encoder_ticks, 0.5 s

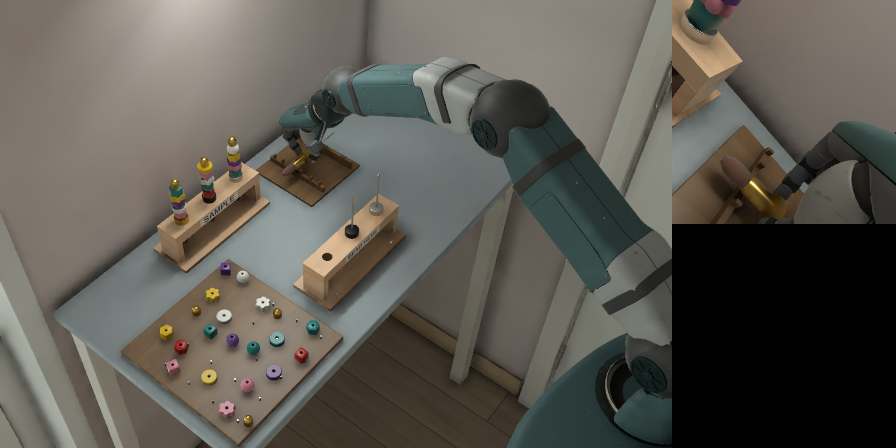R joints 2 57 65 23 -15, 790 -18 44, -2 -15 -99, 98 17 -5, 8, tips 15 32 124, 15 65 125, 7 44 67. Torso joints 581. Base. Camera -91 673 1090, 51 -44 -74, -64 -76 2
2069,2702,2785,2306,1880,8,15,32,124,15,65,125,7,44,67,581,0,0,2048

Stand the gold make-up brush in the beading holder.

2041,2536,3035,2111,1740,0,16,44,120,18,53,121,7,45,63,581,0,0,2048
